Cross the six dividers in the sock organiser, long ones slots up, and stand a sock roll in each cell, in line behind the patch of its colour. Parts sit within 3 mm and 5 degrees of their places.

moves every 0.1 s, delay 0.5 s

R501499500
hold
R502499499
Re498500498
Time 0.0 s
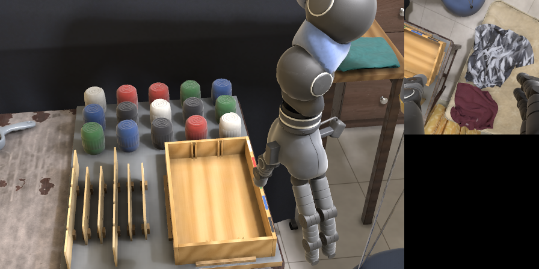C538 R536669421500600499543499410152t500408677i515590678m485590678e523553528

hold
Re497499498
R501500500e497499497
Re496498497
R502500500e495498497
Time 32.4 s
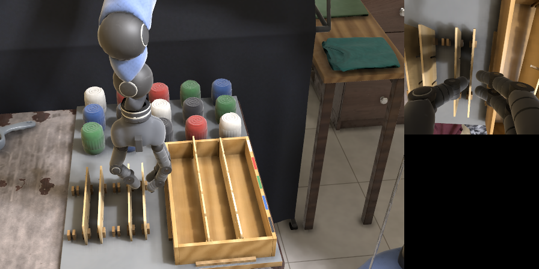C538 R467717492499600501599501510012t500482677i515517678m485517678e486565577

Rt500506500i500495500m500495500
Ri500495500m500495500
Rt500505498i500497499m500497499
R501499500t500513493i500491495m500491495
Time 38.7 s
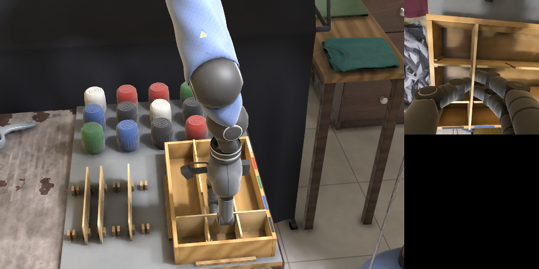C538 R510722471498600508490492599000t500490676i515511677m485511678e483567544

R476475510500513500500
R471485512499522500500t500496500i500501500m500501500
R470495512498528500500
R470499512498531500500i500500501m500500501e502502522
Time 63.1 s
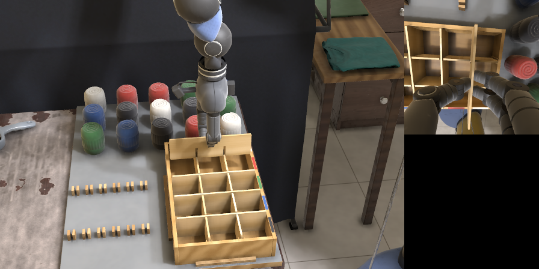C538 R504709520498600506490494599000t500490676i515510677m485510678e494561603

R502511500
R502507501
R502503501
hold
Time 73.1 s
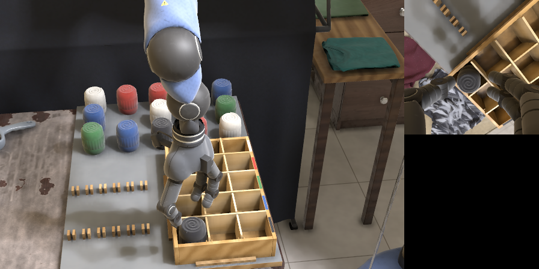C538 R492708469498600500563501578056t500460676i515539678m485539678e484570565

R490501549
R490501548
R490501549
R490501549
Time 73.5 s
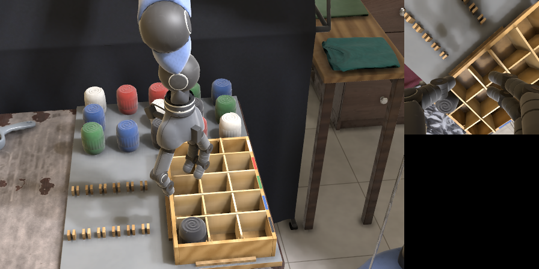C538 R487708491498600500563501578057t500460676i515539678m485539678e487567584

R490501549
R490502549
R490502548500501499500
R491501546
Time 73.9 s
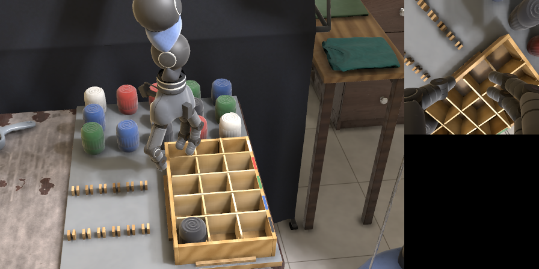C538 R482709513498600500563501578057t500460676i515539678m485539678e494564603

R492500542
R494500533
R496500522
R499499511
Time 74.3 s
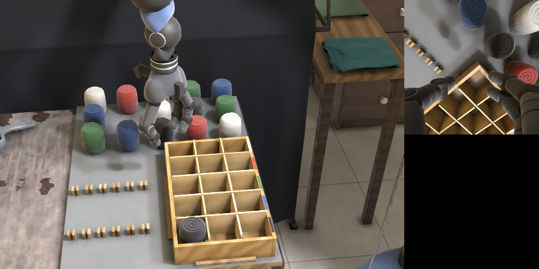C538 R477711534499600500563500577057t500460676i515539678m485539678e501560619

hold
hold
R501507501
R501516502500500501500
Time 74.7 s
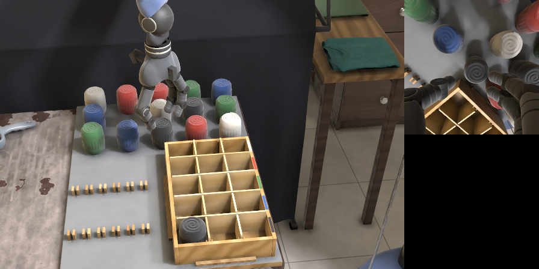C538 R474711549499600500564500577057t500460676i515539678m485539678e507556628

R501516501
R500510501t500504500i500496500m500496500
R501504501t500505500i500495500m500495500
R502500500m500495500
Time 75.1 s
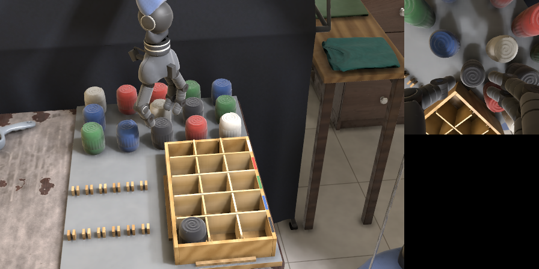C538 R474713550499600500564500577057t500460676i515539678m485539678e507557628

Rt500505500i500495500m500495500
Rt500499500i500495500m500500499
Rt500502500i500499500m500499500
Rt500504499i500498499m500497499
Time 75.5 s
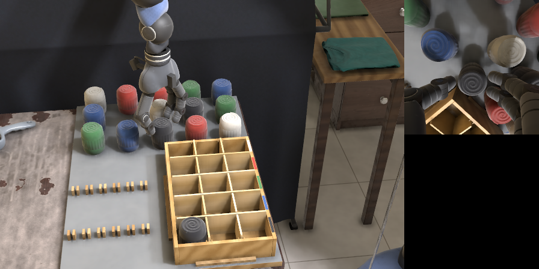C538 R474719551499600500564501577051t500463676i515536678m485536678e505558626

Rt500505499
Rt500505499
R502496500m500497500
R502492500
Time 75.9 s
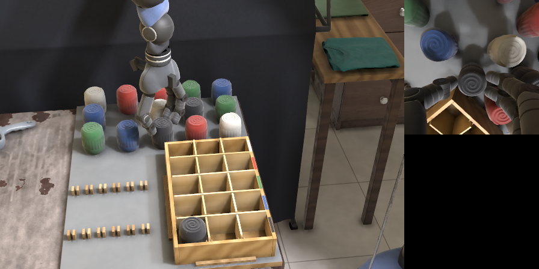C538 R474719551498600500564501577049t500463677i515533678m485535678e505558625

R501482500i500497500
R501471500m500496499
R504462494
R509458483
R514462470501500500500
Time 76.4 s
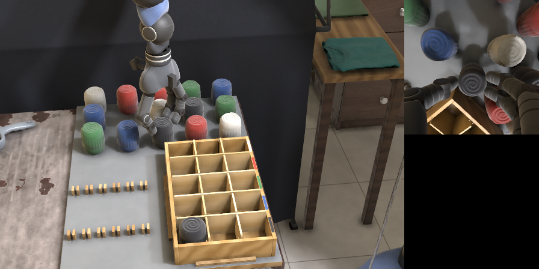C538 R474718550498600500564501577047t500465677i515534678m485534678e506558626

R519474459
R521486452
R521494450
R522498450e477509462
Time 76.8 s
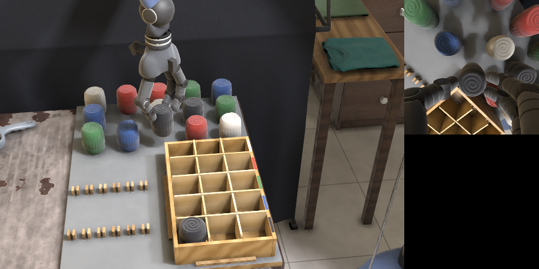C538 R475702547498600500564502577046t500465677i515533678m485533678e509554631

R523498451e478507459
R524498448e478507455
R524499450
R523499451
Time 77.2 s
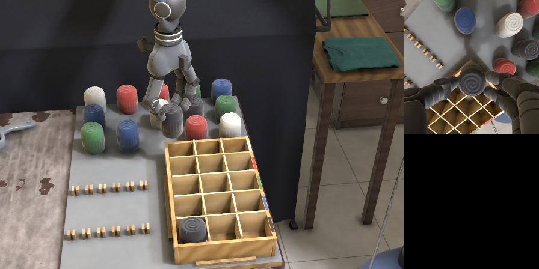C538 R484695527498600501564501577046t500465677i515533678m485533678e502558621

R523500451
R522500451
R522499451e488508450
R522499452e490507451
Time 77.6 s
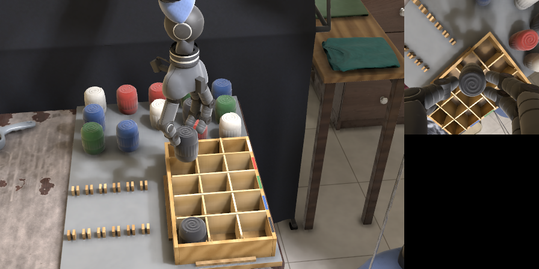C538 R493695505498600501564501577045t500465677i515533678m485533678e493561601

R522498453e492506452
R519499461
R514499472
R508498484
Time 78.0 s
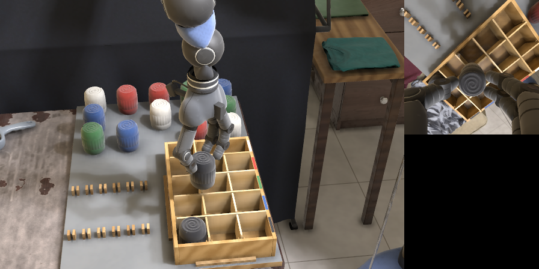C538 R502696483499600501564500577045t500465677i515533678m485533678e486565579

R504498494
hold
hold
hold
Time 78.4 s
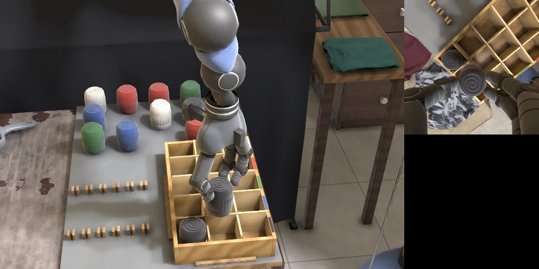C538 R510696465498600501564500577045t500466677i515533678m485533678e483568560

hold
hold
hold
R502499500
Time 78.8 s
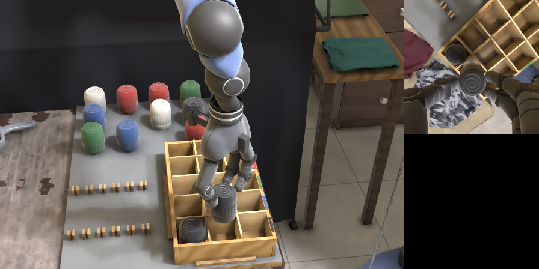C538 R510696464499600501564501577045t500466677i515533678m485533678e483568558

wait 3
R501505499
R500513498500499500500
R500521499
R500525500
R501527500
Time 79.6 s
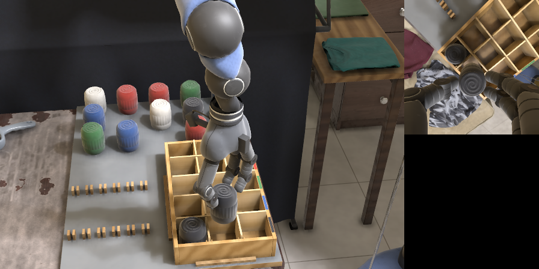C538 R510697464499600501564501577045t500466677i515533678m485533678e483568558

R502526501e502512496
R502519501499500500500e502508496
R501511500m500498500
R502505500t500501500i500499500m500499500
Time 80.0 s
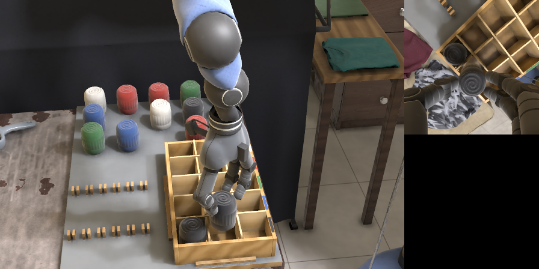C538 R510704463499600501563500578045t500466676i515533678m485533678e484573556

R501501501t500499500i500501500m500501500
Rt500498500i500502500m500502500
Rt500496500i500504500m500504500
Rt500495500i500505500m500504500
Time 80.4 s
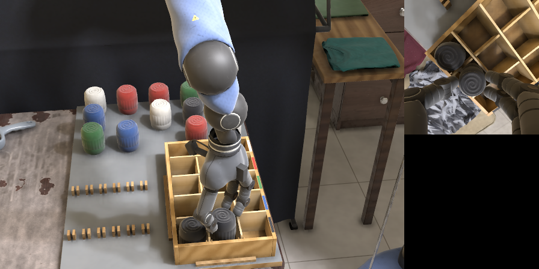C538 R510715463499600501563500578045t500466676i515533678m485533678e484577554

hold
Rm500502500
R502497500
R502487501m500501500
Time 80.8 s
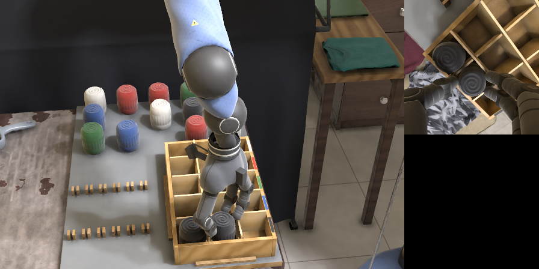C538 R510716463499600500563500578048t500464677i515534678m485535678e484577554

R500478506
R498478523
R495483539
R494491550
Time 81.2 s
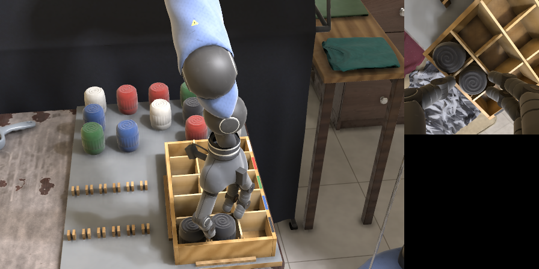C538 R510716463499600500563500578056t500460677i515538678m485538678e484577554

R494498553
R493501553
R493501552e511488550
R494502553
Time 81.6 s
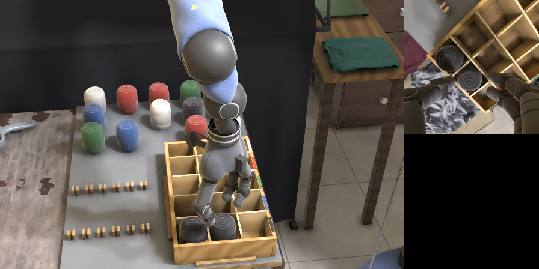C538 R509708470499600500563501578057t500460677i515539678m485539678e485572566

R493501553
R493501554
R493501554
R493501553
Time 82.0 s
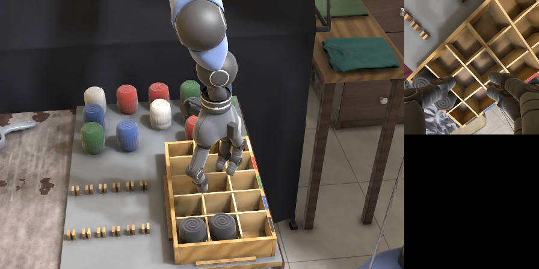C538 R505708493499600500563501578057t500460677i515539678m485539678e489568589

R493501553
R493501552
R493501553500501500500
R493501553
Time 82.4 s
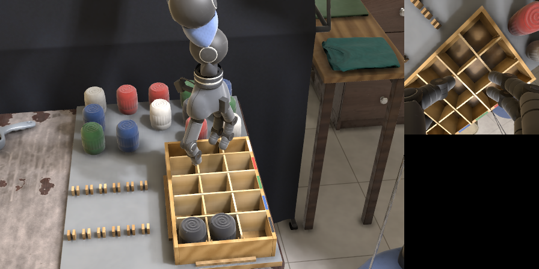C538 R502709517499600500563501578057t500460677i515539678m485539678e497563610

R493501553e527486535
R493500551e525487532
R494500547e523489528
R497500537
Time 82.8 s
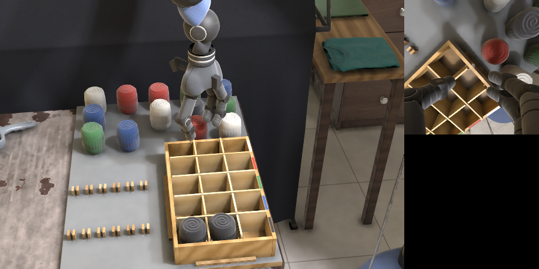C538 R498710541499600500563500578057t500460677i515539678m485539678e507556629

R497500524
R499500512
R501499503
hold
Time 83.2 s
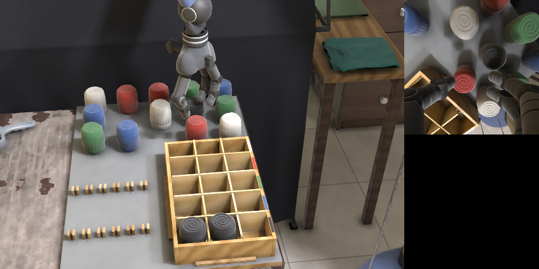C538 R495711564499600500563500577057t500460677i515539678m485539678e519550643

hold
R501507501
R501515501
R501516501
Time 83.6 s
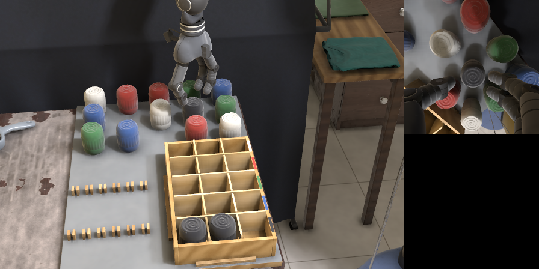C538 R493712573499600500563500577057t500460677i515539678m485539678e522548646

R500511500t500504500i500496500m500496500
R501505500t500505500i500495500m500495500
Rt500505500i500495500
Rt500505500i500495500m500495500
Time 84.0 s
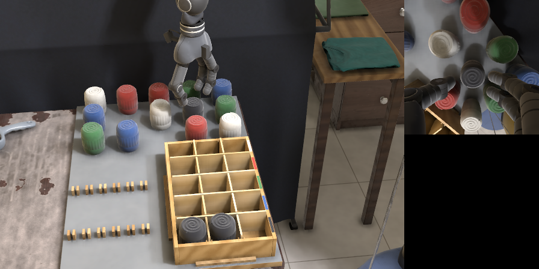C538 R494714574499600501563500577057t500460677i515539678m485539678e520549644

Rt500502500i500499500m500499500
R501499500t500504499i500498499m500498499
Ri500498499
R501498500t500505498i500496499m500496499
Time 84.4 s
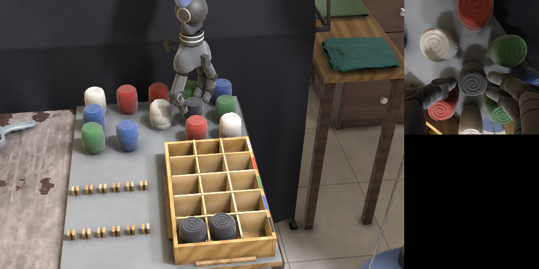C538 R493719574499600501563500577050t500463677i515535678m485536678e518550642

R502494500t500505499
R502488500t500504499m500496500
R502477500
R502467499
R503458493e516493516
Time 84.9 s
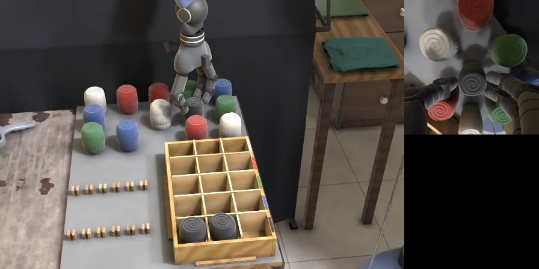C538 R493719574499600501563500577048t500464677i515535678m485535678e518550642

R506455484e514497514
R510464471
R514477458
R516490450
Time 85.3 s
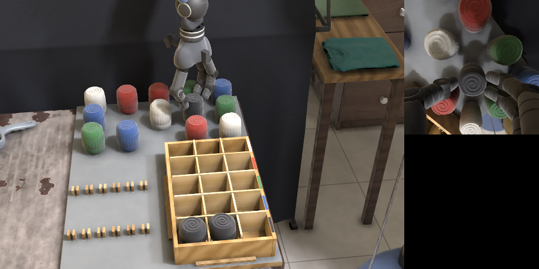C538 R493712574499600500563501577046t500465676i515534678m485534678e523547647

R516497449
R516500449
R517500449
R518500450
